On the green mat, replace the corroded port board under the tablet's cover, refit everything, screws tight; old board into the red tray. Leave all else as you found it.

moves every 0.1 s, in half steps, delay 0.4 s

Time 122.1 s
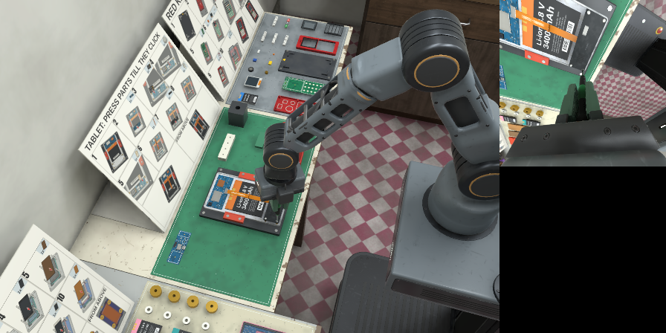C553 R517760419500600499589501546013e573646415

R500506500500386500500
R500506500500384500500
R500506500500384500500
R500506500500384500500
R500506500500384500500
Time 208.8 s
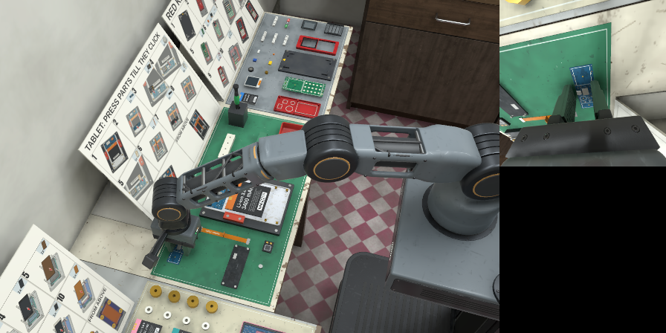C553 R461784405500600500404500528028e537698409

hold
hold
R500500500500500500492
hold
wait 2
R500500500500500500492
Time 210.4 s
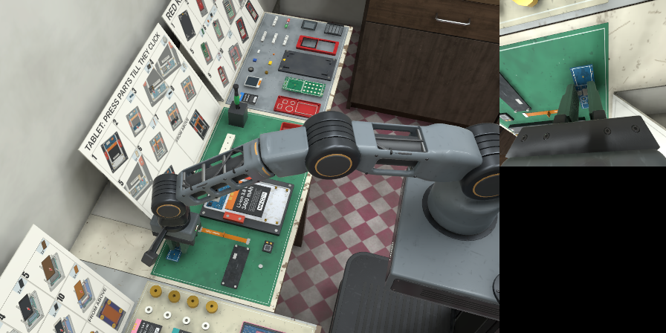C553 R462778405500600500404500528018e539692409

R596500545
R596500545
R594500546
R594500546
R594500546
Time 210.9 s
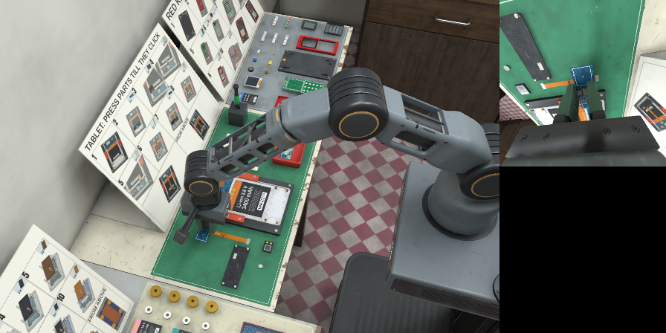C553 R482772415500600500404500529018e549669414

R592500545
R587502542
R564512531
R540522519
R517522510
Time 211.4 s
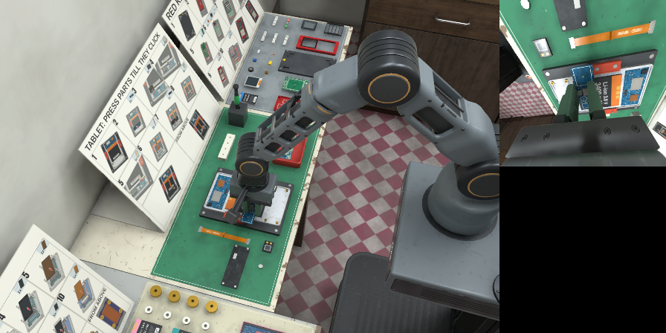C553 R508772427500600500404500529018e560656419

R505514503
R500506500
R500502500
hold
hold
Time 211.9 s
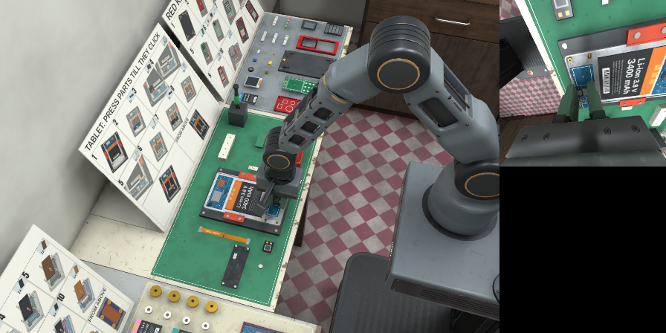C553 R518776431500600500404500529018e562655422

hold
R500512500498502500500
R502522500
R502522500
R500514500
R500506500
hold
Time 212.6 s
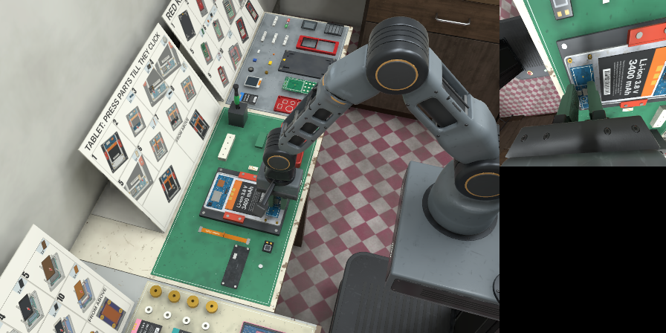C553 R518778431500600499404500529018e561656423

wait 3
R500506500
R500510500
R500514500
R500516500
R500516498
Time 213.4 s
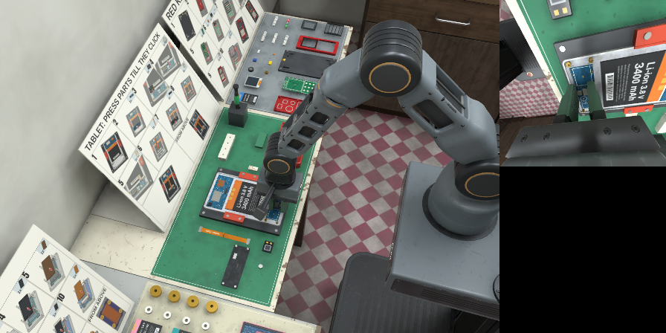C553 R518780431500600500404500530018e560657423

R500518498
hold
hold
R500514500
R500508500
R500506500
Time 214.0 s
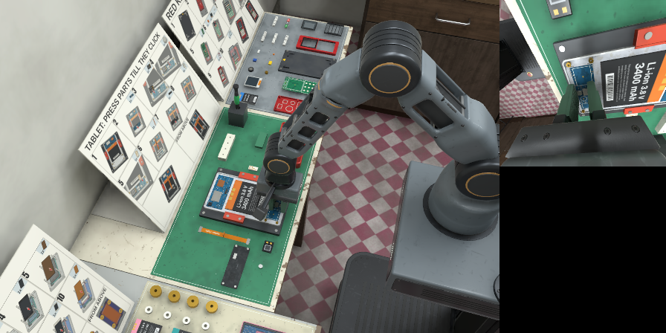C553 R518781431500600500404500529018e560658423

R500502498
hold
hold
R500500500
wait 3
R500500500500500500510
R500500500500500500508
hold
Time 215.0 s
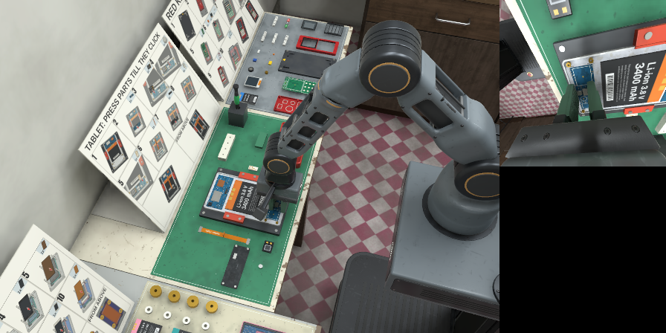C553 R518781431500600500404500530018e560657423

hold
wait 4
R500480500
R498462492500500500504
R492458463
R484466430
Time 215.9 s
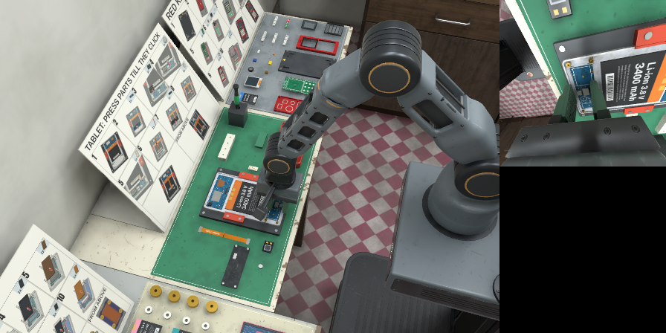C553 R518781431500600500404500530026e560657423

R476482407
R475494403
R481508418
R485516442
R493518471
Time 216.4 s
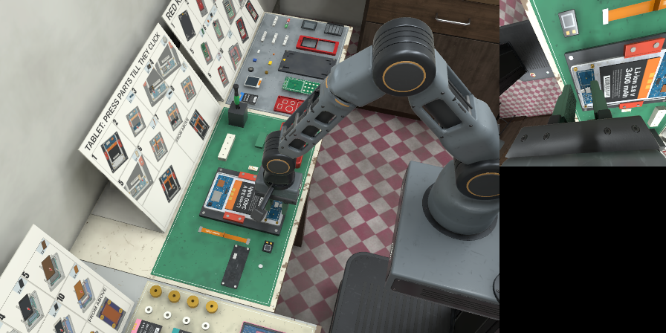C553 R515772421500600500404500530030e564653416

R498514490
R500508498
hold
R500500500
hold
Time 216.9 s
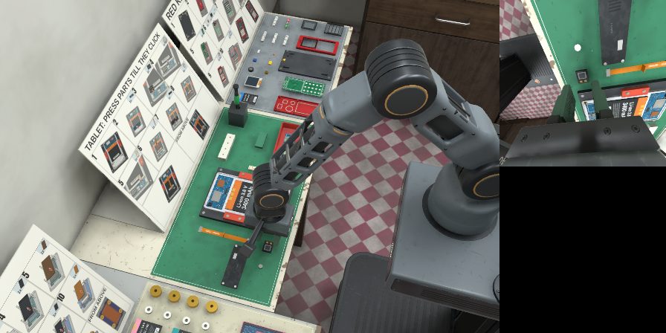C553 R511775406500600500404500530030e560656409

hold
hold
R500516500
R500530500
R500536500
R500534500
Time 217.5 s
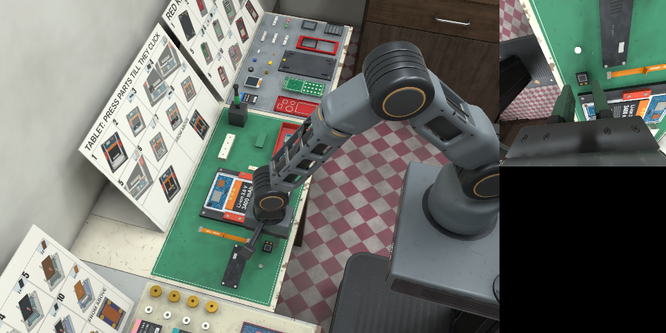C553 R511775405500600499404500530030e560656409

R500524500
R498514500
hold
hold
R500500500500498500495
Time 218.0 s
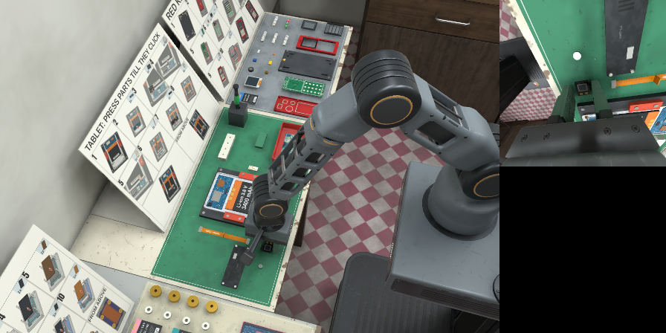C553 R511783405500600500404500530030e555661409

hold
R502500500500500500500
hold
hold
R498500500500500500495
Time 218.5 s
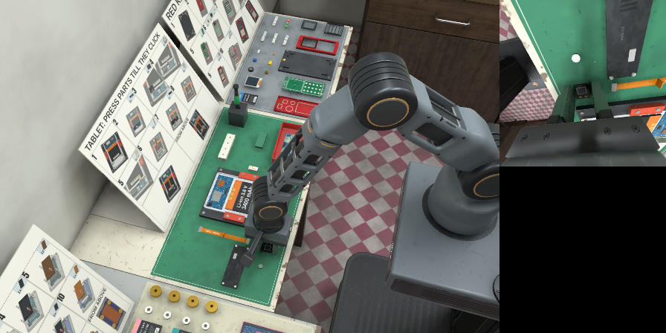C553 R511784405500600500404500529030e555662409

hold
R500500500500500500495
hold
hold
hold
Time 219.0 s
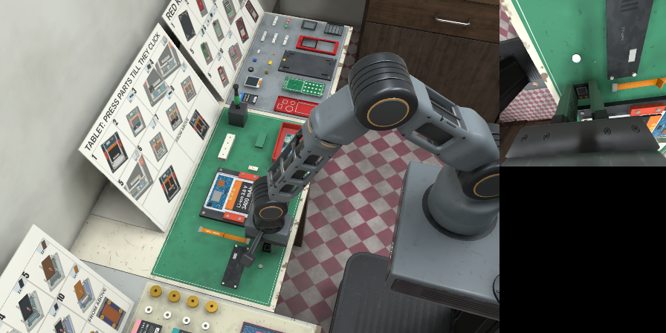C553 R511784405500600500404500529021e555662408

hold
R500484502
R501466504
R503446518
R506438540
R512458569
R514486587
R512510578
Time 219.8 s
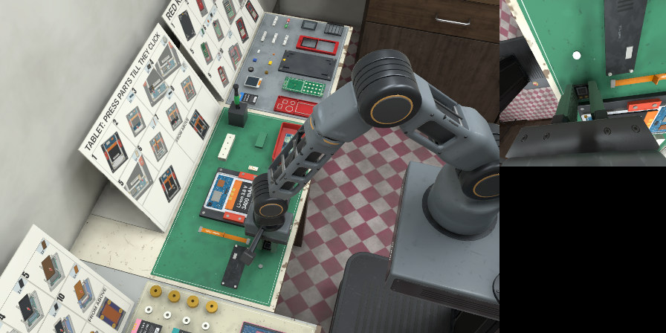C553 R511779406500600500404500529021e559657409

R507520552
R505522526
R502516508
R500508502
hold
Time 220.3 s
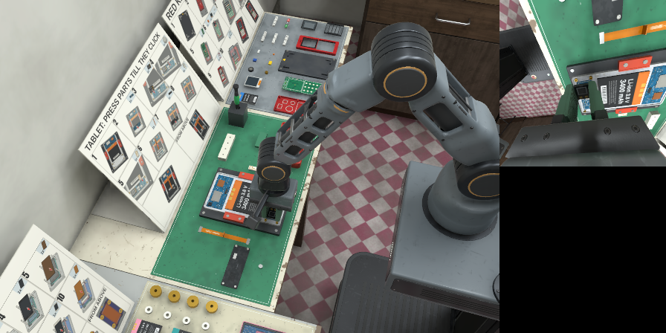C553 R514774424500600499404500529021e562654419

hold
hold
hold
R500512500
R500522500
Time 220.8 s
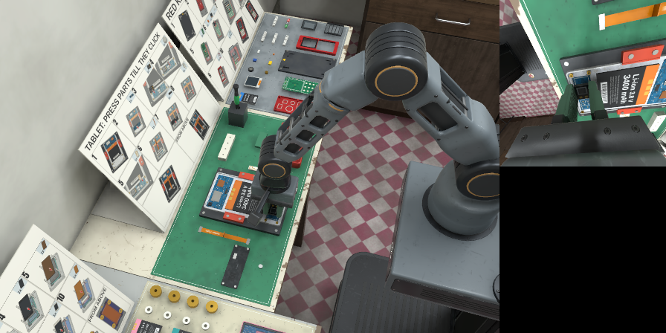C553 R515776426500600500404500529021e561656420

R500522500
R500512500
R500506500
hold
hold
hold
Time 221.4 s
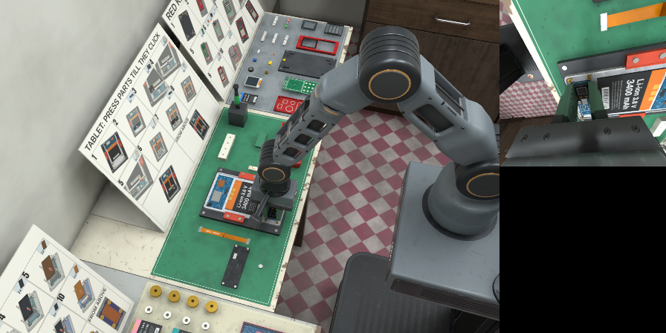C553 R515780426500600500404500529021e559658420

hold
R500502500500500500510
R500502500500500500509
hold
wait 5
R498492500
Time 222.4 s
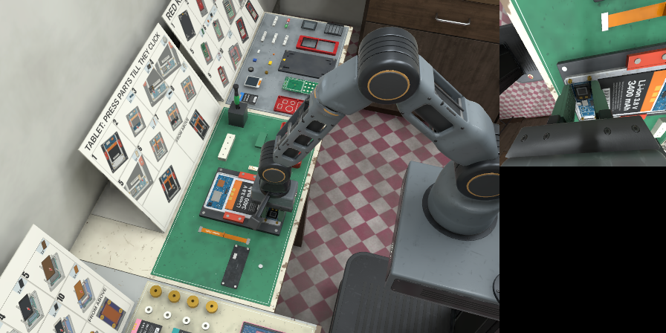C553 R515781426500600500404500529030e559658420

R498484500
R500486498
R501494498
R500498498
hold
R500500500500500500470
R500500500
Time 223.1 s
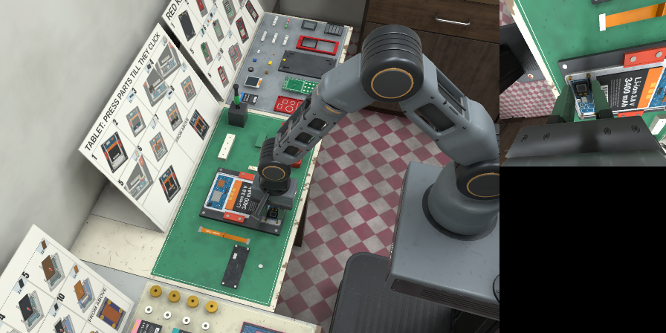C553 R515778425500600500404500529030e560657420

hold
hold
hold
hold
hold
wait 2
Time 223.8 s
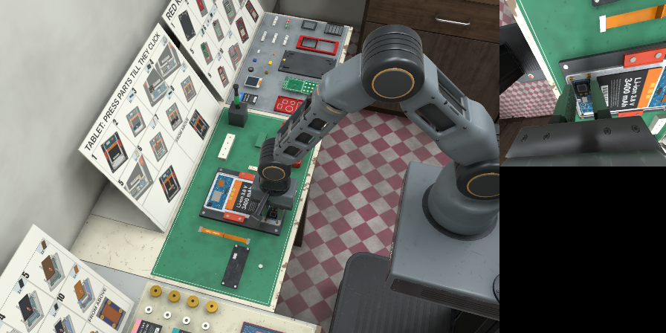C553 R514778425500600500404500529017e560657419

R500504500
R500508500
R500510500
R500510500
R500508500
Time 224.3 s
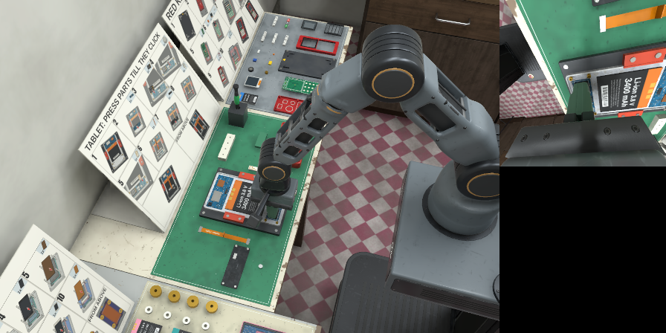C553 R514778425500600500404500529000e560657419

R500512500
R500516500
R500518500
hold
hold
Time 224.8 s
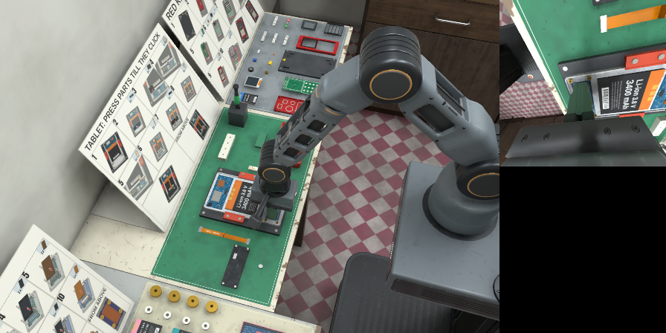C553 R514779425500600500404500529000e559658420

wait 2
R500512500
R500506500
R500498500
R500492500
R500490500
hold
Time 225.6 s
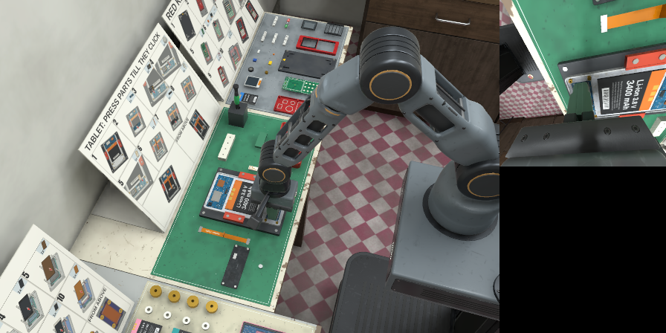C553 R515780425500600500404500529000e559658420

hold
hold
R500484498
R498470490500500500518
R492472463
R485482434
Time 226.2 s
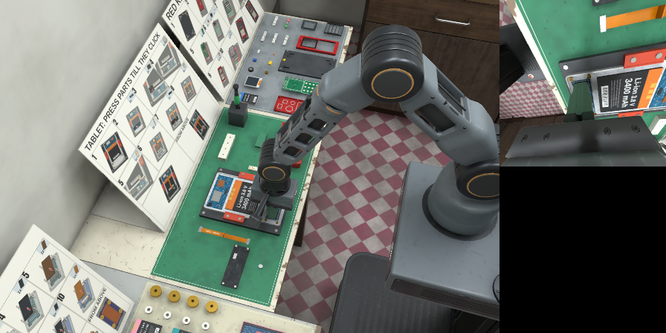C553 R514778425500600500404500529000e560657419

R481490416
R479494410
R482498412
R483502420
R487508441
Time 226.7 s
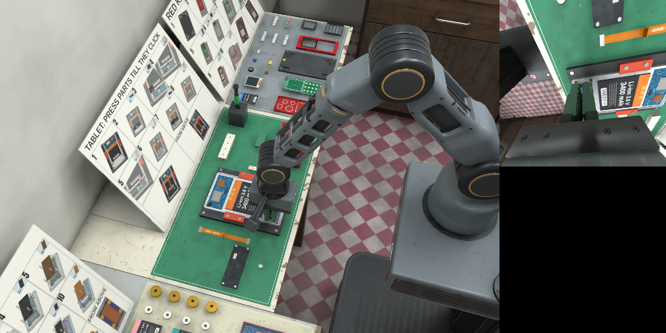C553 R512773416500600500404500529014e562654413

R491514465
R496514485
R499510494
R500506500
hold
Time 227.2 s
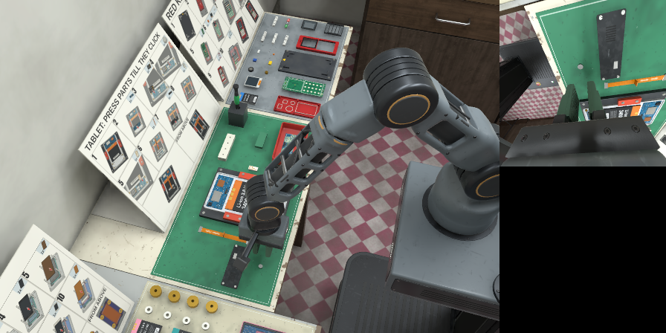C553 R508774396500600500404500529018e559657404

R500500500
hold
R500500500
hold
hold
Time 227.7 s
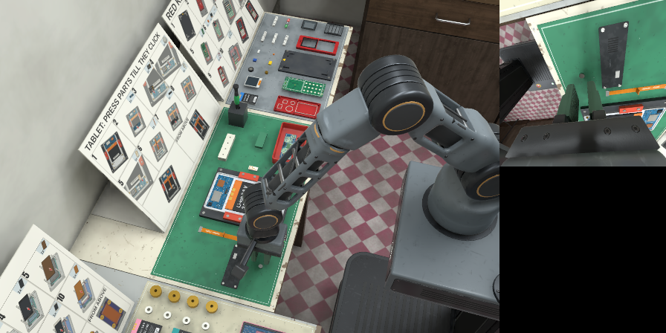C553 R507775395500600500404500529018e558658403

R500516500
R500530500
R500536500
R500532500
R500524500
R500514500
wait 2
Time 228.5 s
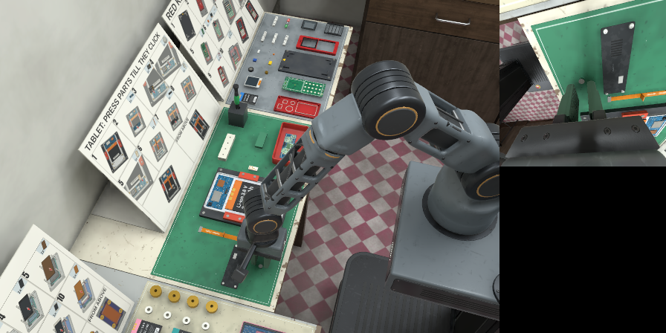C553 R507781395500600500404500529018e555662403

R500500500500500500496
hold
hold
hold
R500500500500500500496
hold
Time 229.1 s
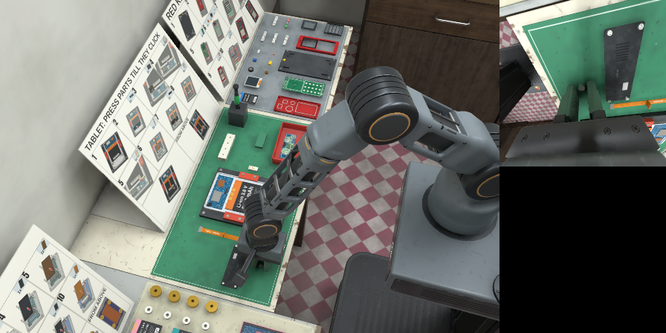C553 R507784395500600500404500529017e554664403

R500500500500500500497
hold
hold
hold
R500484500
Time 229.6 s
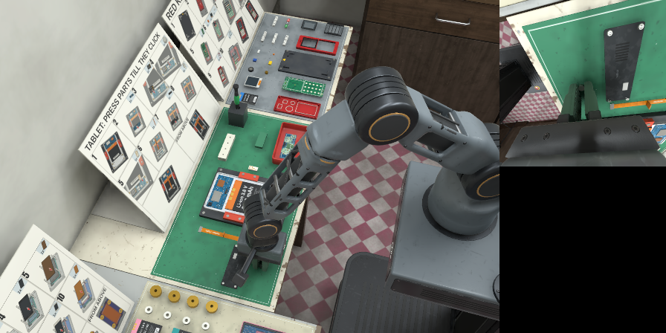C553 R507784395500600500404500529009e554664403

R501464504
R505444519
R512440540
R520458569
R526484594
R529500606
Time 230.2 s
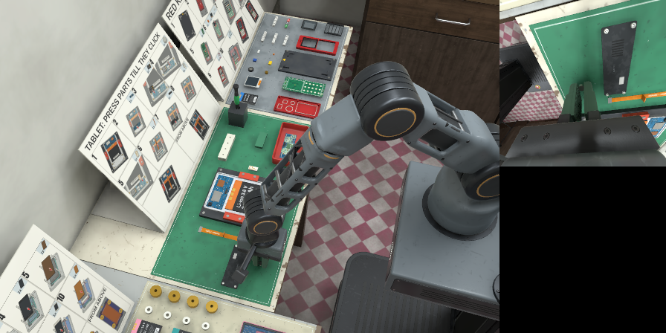C553 R508777396500600500404500529008e558659404

R530502608
R529500606
R528502600
R522512579
R515520552
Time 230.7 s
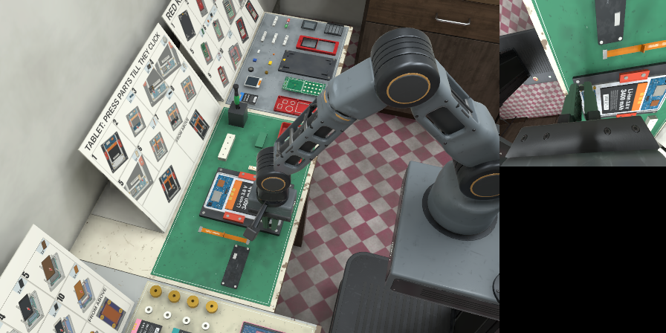C553 R515772420500600499404500529008e564653416

R506522525
R502516510
hold
R500502500
hold
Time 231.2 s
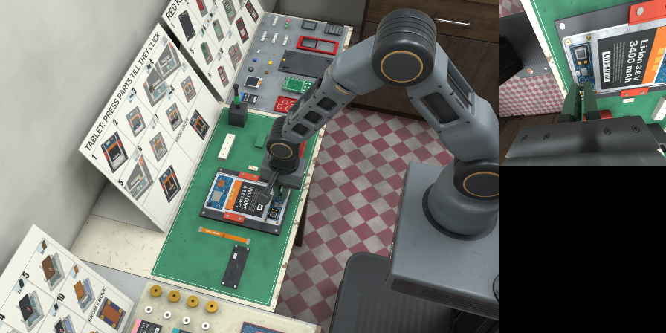C553 R520775437500600499404500529008e564654426

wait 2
R500512500
R500524500
R500524500
R500514500
R500506500
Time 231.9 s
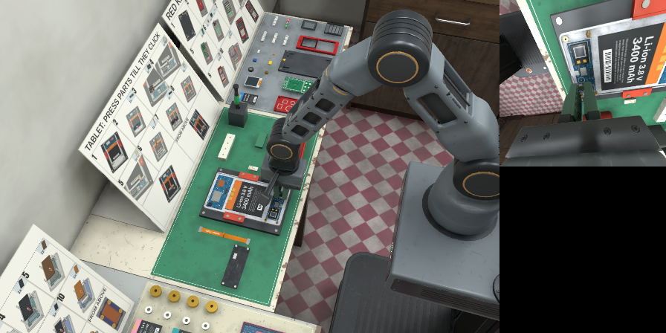C553 R520776437500600500404500529008e563655426

R500504500
hold
hold
hold
R500500500
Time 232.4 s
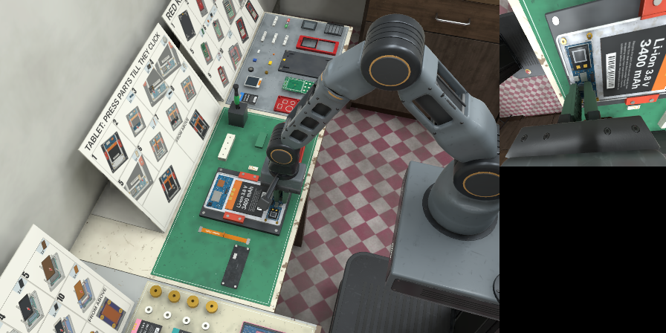C553 R520780437500600500404500529008e561657427

hold
hold
hold
R500500500500500500509
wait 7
R500484500
R497468505500500500511
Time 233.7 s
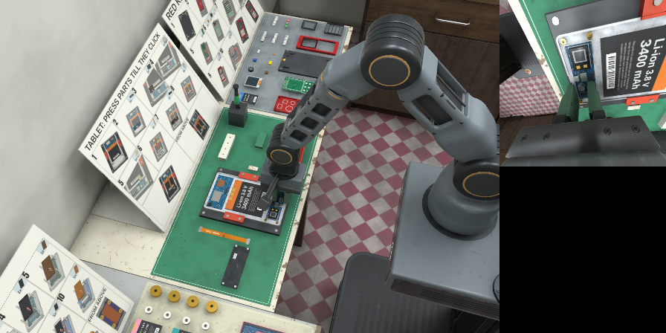C553 R520780437500600500404500529017e561657427

R485460522
R470464545
R455478565
R448492577
R446500580
R451504575
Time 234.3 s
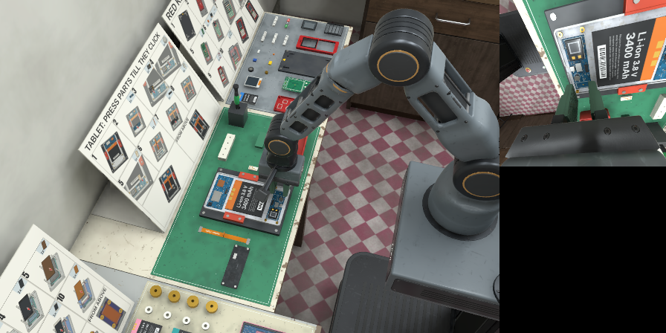C553 R517773442500600500404500529028e565654428

R463510555
R476516535
R490514517
R497510505
R498506500
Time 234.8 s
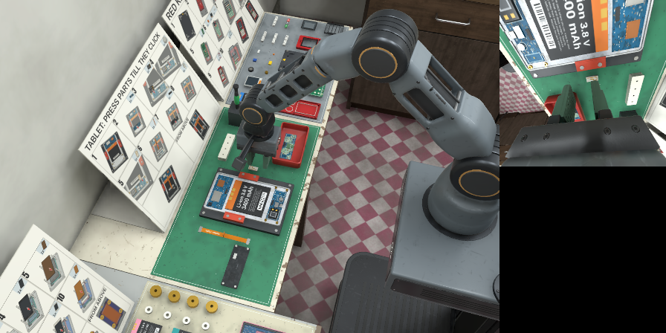C553 R504773461500600499404500529028e559663437

hold
hold
hold
hold
R500516500
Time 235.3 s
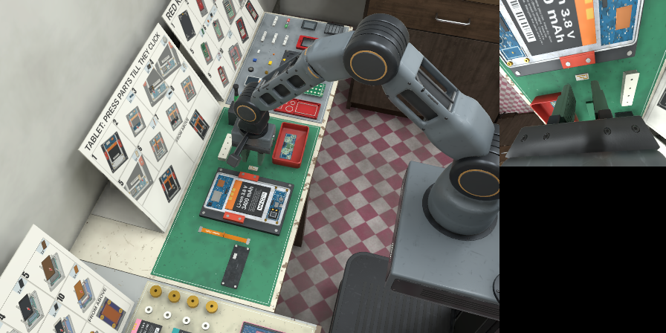C553 R503775463500600499404500529028e558666438

R500530500
R500536500
R500532500
R500524500
R500514500
R500504500
hold
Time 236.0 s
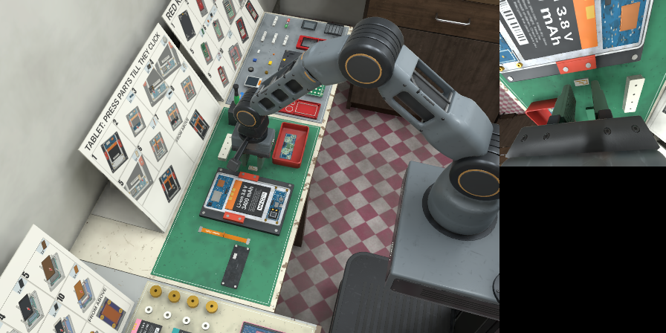C553 R503781463500600499404500529028e555669440

R500500500500500500495
hold
hold
hold
R500500500500500500495
hold
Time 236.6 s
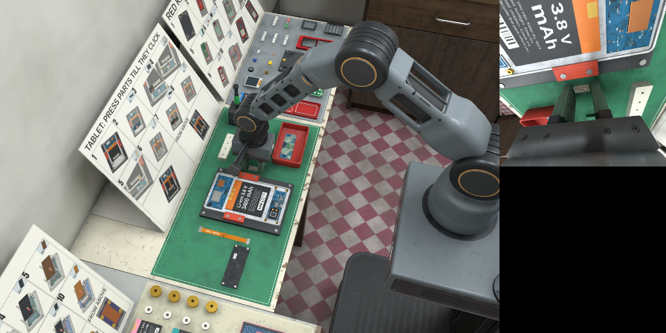C553 R503784463500600500404500529028e554671440

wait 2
R500486500
R502468500
R508448492
R519440477
R536456454
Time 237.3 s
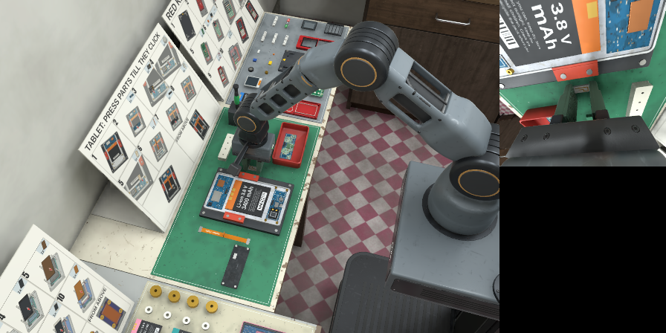C553 R503784463500600499404500529023e555670440

R553482433
R559498425
R556502428
R542512446
R526520466
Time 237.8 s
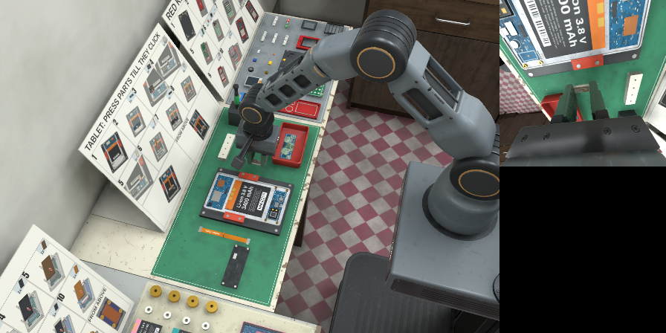C553 R508772456500600500404500529023e562658433

R513520484
R503514495
hold
hold
hold
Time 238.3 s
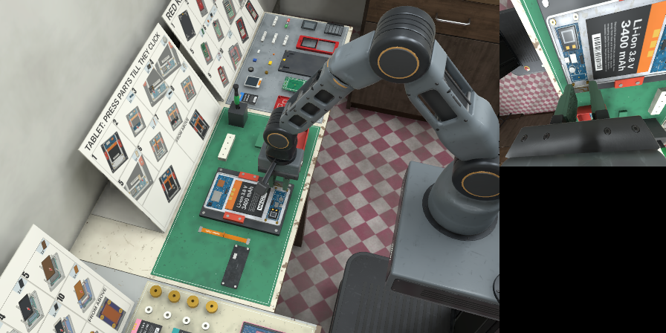C553 R519775442500600500404500529023e564655428

hold
R500500500
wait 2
R500512502
R500524502
R500522502
R500514500
